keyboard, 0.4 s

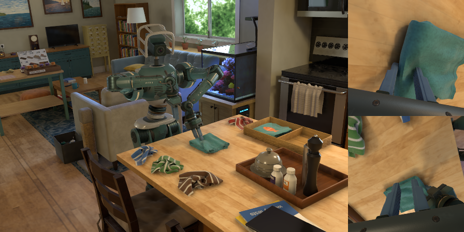R -20 638 1790, 10 99 3, -37 1 93, 22. L 113 821 1895, 32 91 -25, 56 -40 -73, 30. Base. Camera 843, -2 33 94, 100 5 0

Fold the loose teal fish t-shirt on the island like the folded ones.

L> a2 f3 w3 i1 j1 x13
